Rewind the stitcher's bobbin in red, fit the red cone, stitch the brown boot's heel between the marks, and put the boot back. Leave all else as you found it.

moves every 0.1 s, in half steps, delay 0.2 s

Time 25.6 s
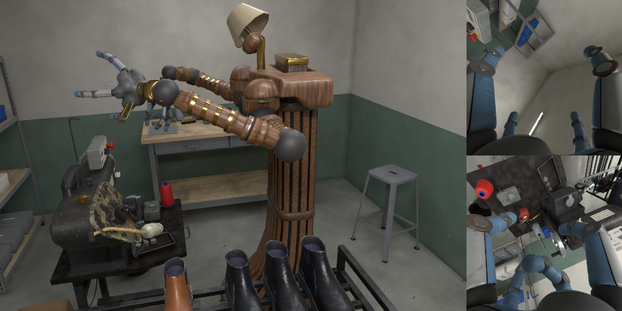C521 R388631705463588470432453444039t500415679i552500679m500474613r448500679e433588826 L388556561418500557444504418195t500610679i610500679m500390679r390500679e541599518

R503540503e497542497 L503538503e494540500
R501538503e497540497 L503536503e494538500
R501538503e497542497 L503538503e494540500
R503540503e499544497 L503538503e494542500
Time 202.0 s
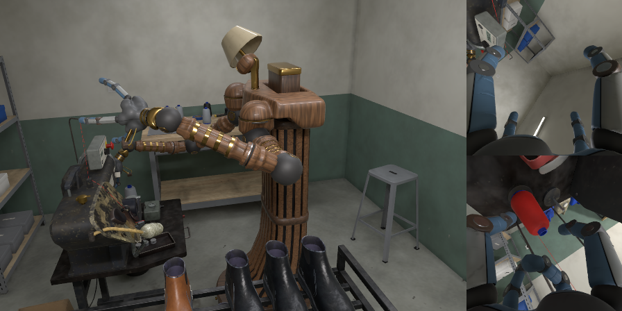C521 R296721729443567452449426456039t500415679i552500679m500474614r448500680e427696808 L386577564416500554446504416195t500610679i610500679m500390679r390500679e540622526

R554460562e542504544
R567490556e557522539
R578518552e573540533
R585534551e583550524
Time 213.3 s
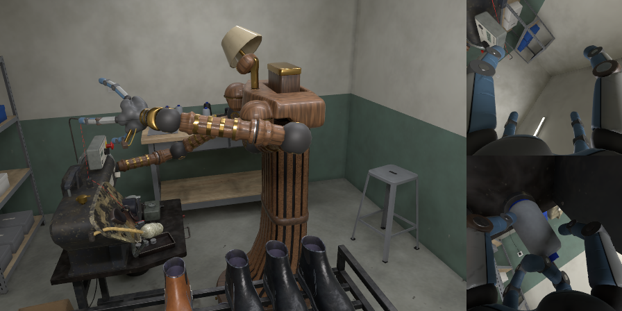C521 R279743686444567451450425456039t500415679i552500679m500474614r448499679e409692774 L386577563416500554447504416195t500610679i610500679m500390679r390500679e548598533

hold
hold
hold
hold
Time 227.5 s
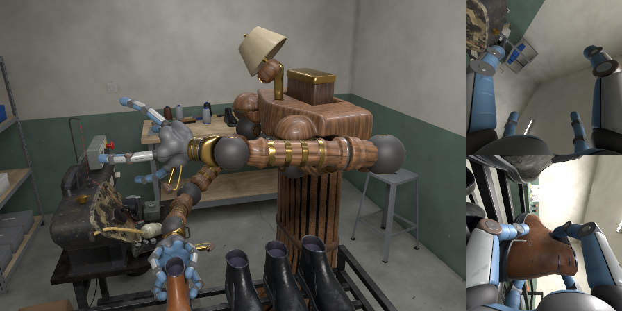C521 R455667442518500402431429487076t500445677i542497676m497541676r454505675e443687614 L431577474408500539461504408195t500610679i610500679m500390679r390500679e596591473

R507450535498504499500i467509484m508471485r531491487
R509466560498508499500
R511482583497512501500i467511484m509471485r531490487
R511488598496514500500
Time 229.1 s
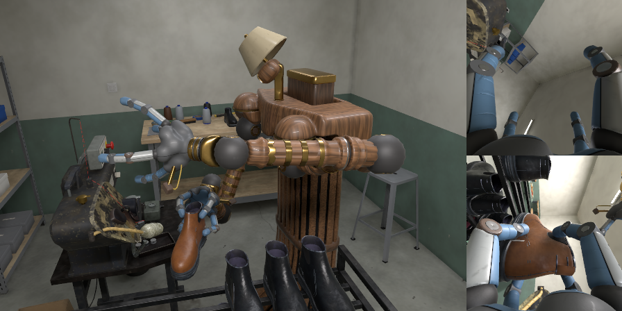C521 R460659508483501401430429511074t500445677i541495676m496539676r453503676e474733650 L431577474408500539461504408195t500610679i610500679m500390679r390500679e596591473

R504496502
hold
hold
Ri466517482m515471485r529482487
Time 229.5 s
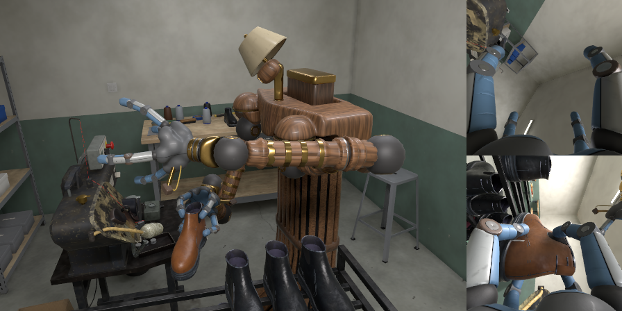C521 R460659508483501401430429511074t500445677i541495676m496539676r453502676e475733650 L430577473408500539461504408195t500610679i610500679m500390679r390500679e596591473

B499499500
R501496503497500501500i465518481m516471485r529481487 B494497500
B486492499
B477487499
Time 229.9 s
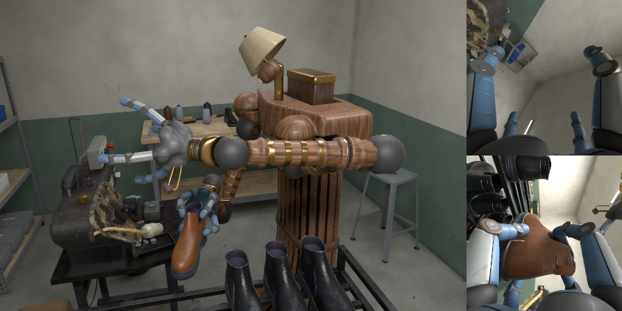C521 R461659508483501401430429511074t500445677i541496676m496539676r453502676e475733650 L431577474408500539461504408195t500610679i610500679m500390679r390500679e596591473

Ri465519481m517471485r529480487 B469482498
B461478498
B455474497
Ri466520481m518471485r529479487 B450471497
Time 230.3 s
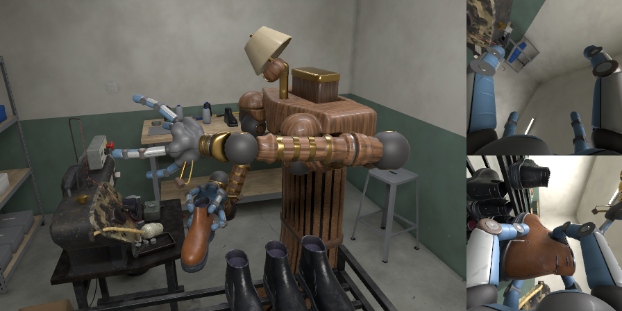C521 R469659518483500402431429512074t500445677i541496676m496539676r453502676e483733658 L438577484408500539461504408195t500610679i610500679m500390679r390500679e603591481

B446469497
B443467497
Rm519471485r528478487 B442466496
B442466496
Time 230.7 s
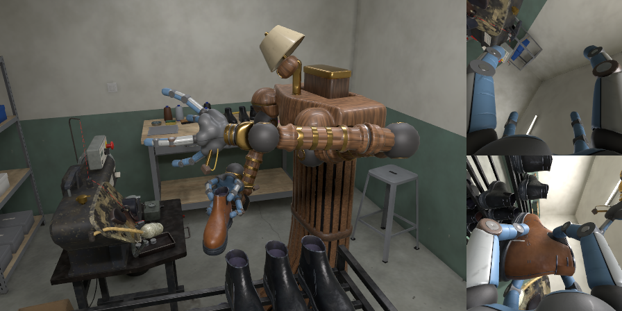C521 R485659538482500402431429513074t500445677i541496676m496539676r453502676e499733677 L454577504408500540460504409195t500610679i610500679m500390679r390500679e618591499

Ri466521481m520471484r528477487 B442467496
B444468497
B448471497
Ri467522482m521471484 B454473497
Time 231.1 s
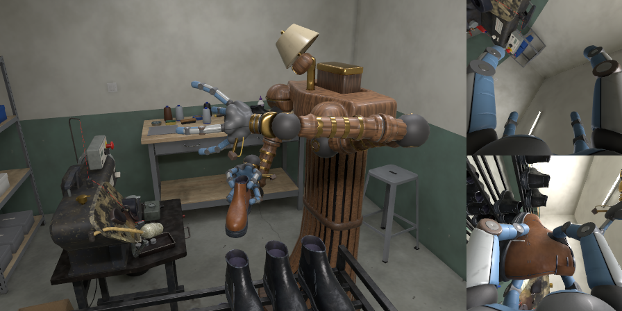C521 R503659561481500402431429513074t500445677i541496676m496539676r453502676e519733700 L472577528409500541459504409195t500610679i610500679m500390679r390500679e635591520

B460477497
B467481498
B474485499
Ri467523482m522471484r527477487 B482489499
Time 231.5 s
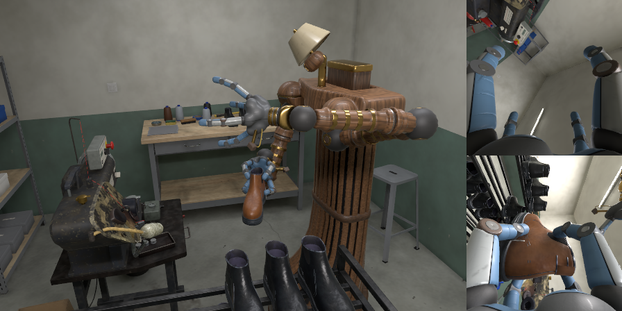C521 R518658578480500402431429514074t500445677i541496676m496539676r453502676e535733718 L487577545409500542458504409195t500610679i610500679m500390679r390500679e650591537

B491495499
hold
hold
R486512503499508487500 L509542499t500497500i496500500m500504500r504500500
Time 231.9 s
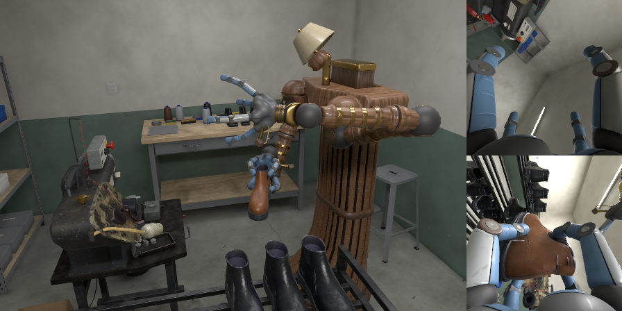C521 R523658584479500402431429514074t500445677i541496676m496539676r453502676e542733725 L491577551409500542458504409195t500610679i610500679m500390679r390500679e656591544

R475522507501514472500 L523580503t500491500i491500500m500509500r509500500
R472526505501516468500 L530594502t500488500i488500500m500512500r512500500
R470526505501518468500i468524482m523470483 L529596499t500490500i489500500m500511500r511500500
R466530503501518468500 L522598499t500493500i496500500m500504500r504500500
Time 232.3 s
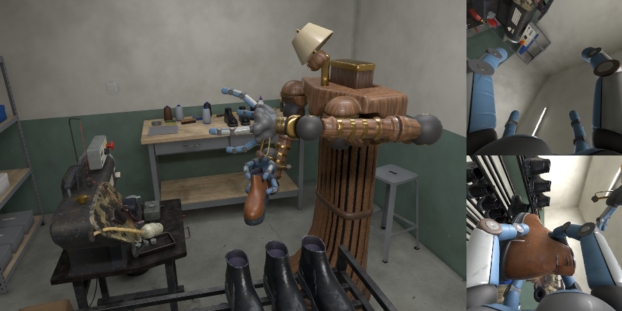C521 R517663584473505404423439518074t500445677i541496676m496539676r453502676e544734725 L493589550409500542458504409187t500603679i603500679m500397679r397500679e658598542

R464530502501518468500 L520600500t500497500e518560494
R464528504501518468500 L520600498t500498502i488500502m500512502r512500502
R465526505501518466500 L520598498t500504500i498500500m500502500r502500500
R466528503503518467500 L522596499t500500499
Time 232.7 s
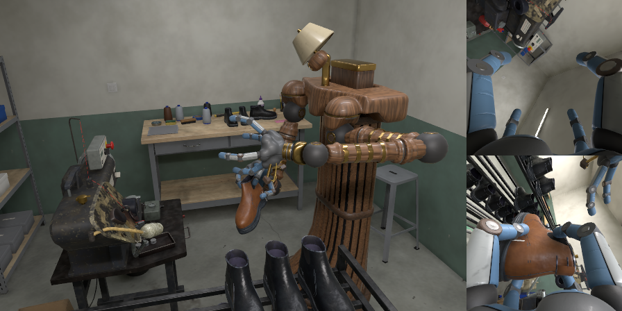C521 R509670584463514408413459529074t500445677i541496676m496539676r453502676e546734722 L498611549409500542458504409171t500594679i596500679m500404679r404500679e664613540

R467528501502518468500 L522596499t500487501i484500501m500516501r516500501
R466526503501518468500 L523596497t500498499i502500499m500498499r498500499e516554504
R468524504501516468500e485486479 L520594498t500501499e509512504
R464526504502518468500e480488476 L520594498e502488501
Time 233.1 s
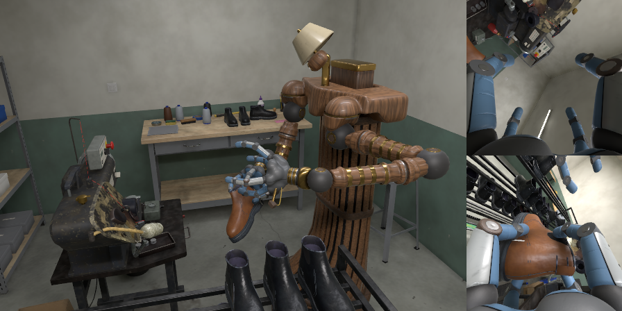C521 R501677584456526414410481540074t500445677i541497676m496539676r453502676e545732719 L502633548409500542458504409154t500589680i585500680m500415680r415500680e668628541

R464530504502518468500 L519596497e498502499
R464524502501518468500 L516596498e499528497
R467528501501516468500e487484475 L512598503
R465526501501516468500 L507596503
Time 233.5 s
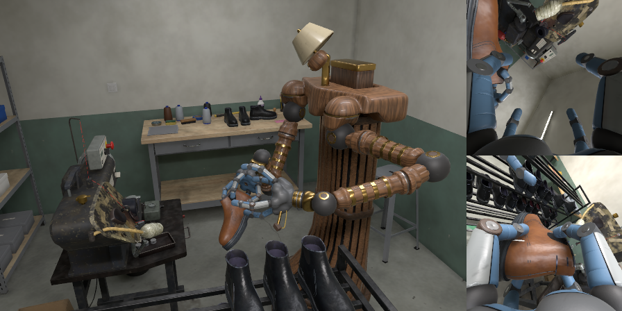C521 R493685585453539421414502552074t500446677i541497676m496539676r453502676e543729715 L506655546409500542458504409167t500593679i593500679m500407679r407500679e669631542

R464524502501518468500 L502596505499498497500
R465530505503518467500 L499600508
R464526504503518467500 L496596509
R464526504501518466500 L491598511
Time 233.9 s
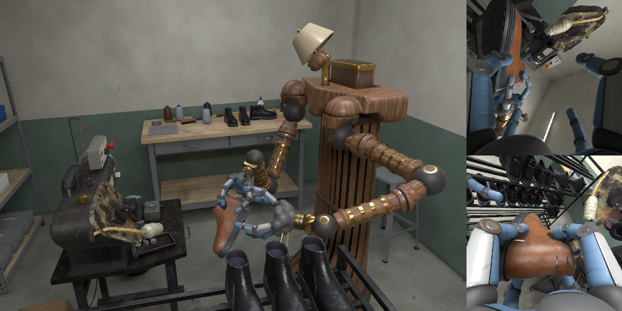C521 R485692585455552428425521562074t500446677i541497676m496539676r453502676e540726710 L507677546409500541459504409167t500593679i594500679m500406679r406500679e669644542

R464526502501516468500 L486598512
R464526502501516468500 L486598514
R464526504501518468500 L486596514e466560503
R464526504501518468500 L486596514e464558504
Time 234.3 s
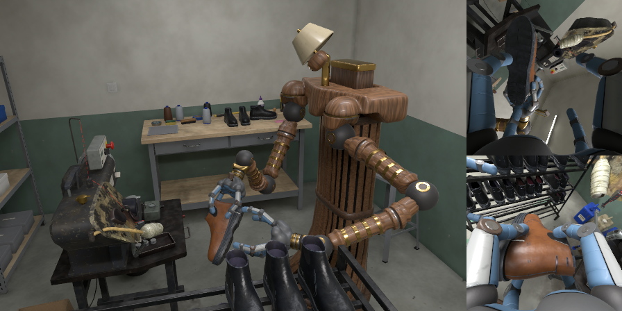C521 R477699585460564434441537572074t500446677i541497676m496539676r453502676e536722705 L505699548409500541459504409167t500593679i594500679m500406679r406500679e665660543

R464528504501518466500 L486598514
R464528504501516466500 L484598513
R464524502502516468500 L485592511
R477514503500510480500 L492558510
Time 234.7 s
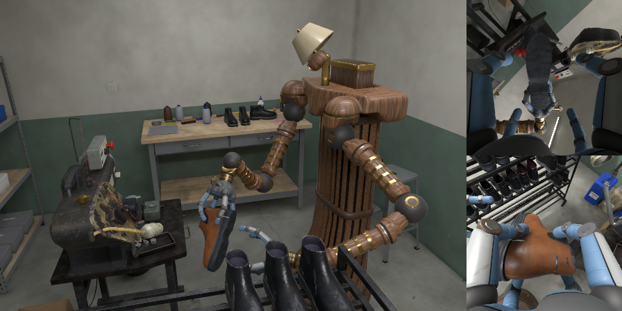C521 R469707585470574441462548579074t500446677i541497676m496539676r453502676e532717701 L501721551409500542458504409167t500593679i594500679m500406679r406500679e658674545

R494502504499504493500 L498520506
hold
hold
R504494502
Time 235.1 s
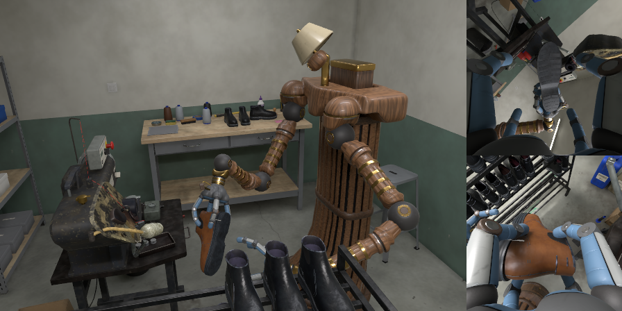C521 R464711585475579443473551582074t500446677i541497676m496539676r453502676e529714698 L499732552409500541459504409167t500593679i594500679m500406679r406500679e653684547

hold
hold
hold
L503496503
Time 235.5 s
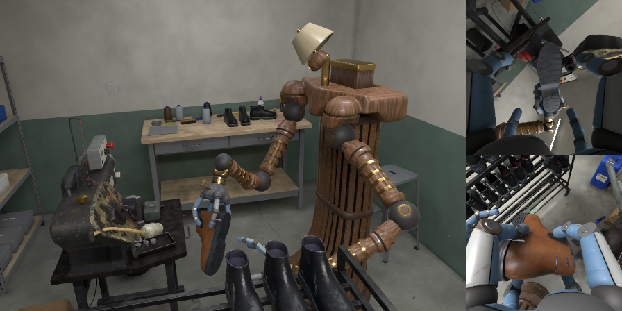C521 R465710585475579443473551582074t500446677i541497676m496539676r453502676e530713698 L499732552409501541459505409167t500593679i594500679m500406679r406500679e653683547

hold
R502496505
hold
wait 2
L467498517500502500500t500493500i495500500m500505500r505500500
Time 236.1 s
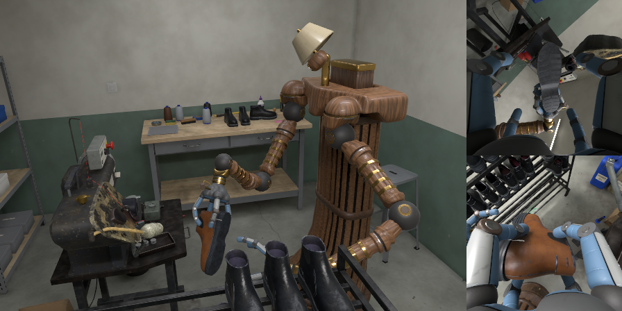C521 R465710586475578443473551582074t500446677i541497676m496539676r453502676e530714698 L499732552409501541459505409167t500593679i594500679m500406679r406500679e654683547

L433500530501504498500
L417502539i495500500m500505500r505500500
R500496504 L419500538498502499500i495500500m500505500r505500500
L424500537498502499500i495500500m500505500r505500500
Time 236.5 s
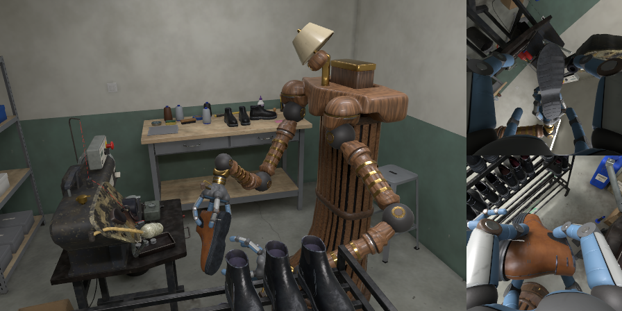C521 R465710586475578443473551582074t500446677i541497676m496539676r453502676e530714698 L490732556410501543457505410157t500587679i590500679m500410679r410500679e647684546

L428500533498502499500i495500500m500505500r505500500e427508489
L450498527t500498500i494500500m500505500r506500500
L474498515t500497500i494500500m500506500r501500500
L492496508t500496500i494500500m500506500
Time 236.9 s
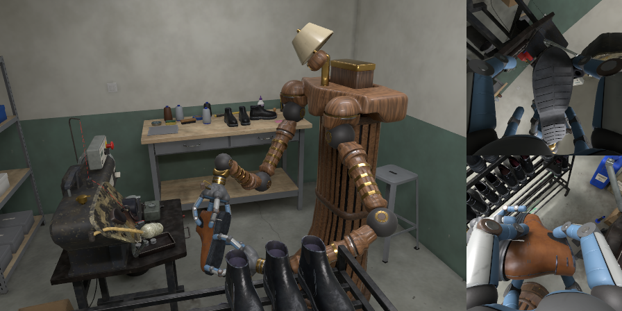C521 R465710586475578443473550582074t500446677i541497676m496539676r453502676e530714698 L473733563411502545455505411151t500586679i584500679m500416679r415500679e632687544

Rr528477486 Lt500496500i494500500m500506500
Lt500496500i495500500m500505500
Lt500496500i495500500m500505500
Lt500496500i495500500m500505500
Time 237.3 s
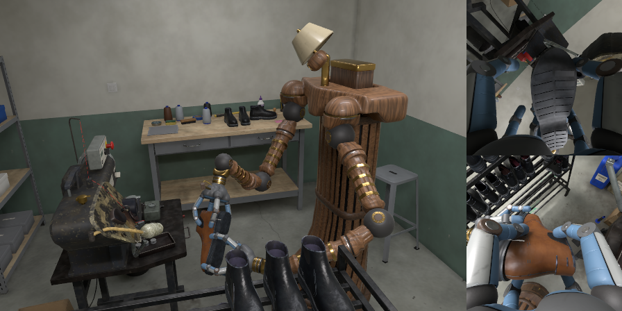C521 R465710586475578443473551582074t500446677i541497676m496539676r453502676e530714698 L471733564411502545455505411140t500582679i577500679m500423679r416501679e629688543

Lt500497500i495500500m500505500
Lt500501500i495500500m500505500
Li495500500m500505500
Li495500500m500505500
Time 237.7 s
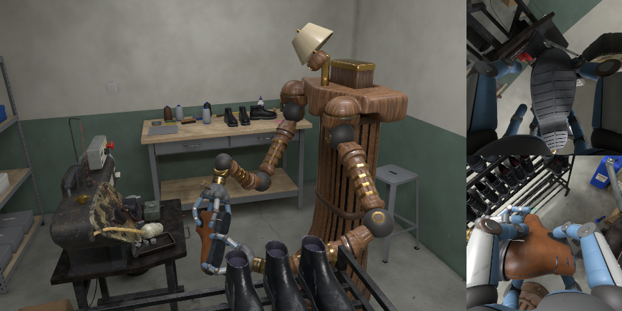C521 R465710586475579443473551582074t500446677i541497676m496539676r453502676e530714698 L471733564411502545455505411131t500578678i572500679m500428679r416500679e629688543

Li495500500m500505500
Li495500500m500505500
Li495500500m500505500
Li495500500m500505500
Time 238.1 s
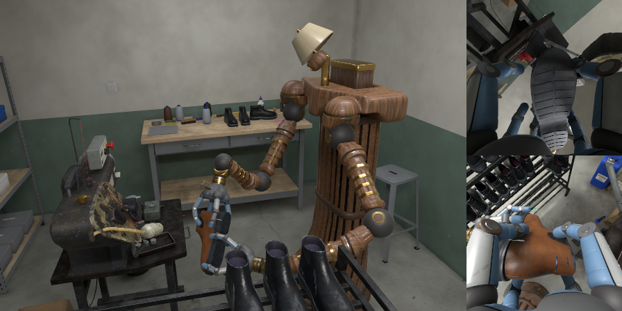C521 R465710586475579443473551582074t500446677i541497676m496539676r453502676e530714698 L471733564411502545455505411127t500580679i566500679m500434679r416500679e629688543

Li495500500m500505500
Li495500500m500505500
Li495500500m500505500
Li495500500m500505500
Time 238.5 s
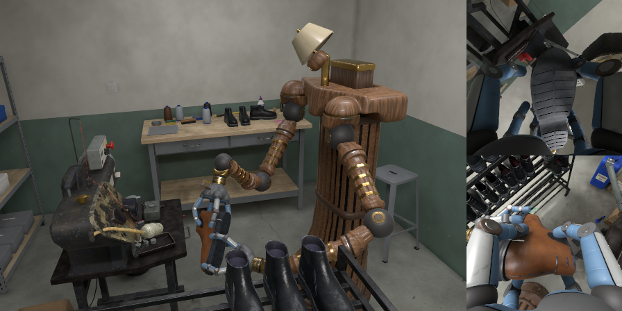C521 R465710586475579443473551582074t500446677i541497676m496539676r453502676e530714698 L471733564411502545455505411121t500580679i560500679m500439679r416500679e629688543

Li495500500m500505500
Li495500500m500505500
Li495500500m500505500
Rt499524491 Li495500500m500505500
